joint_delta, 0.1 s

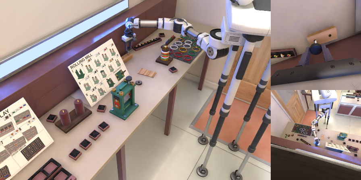R joints 51 91 -92 60 -93 83 -139, 875 -254 102, 10 -6 -99, 53 85 0, 36. Torso joints 631. Base. Camera 440 1343 1110, 17 -73 -66, -97 -23 0

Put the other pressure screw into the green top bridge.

R503533518546520529506464 B500500500
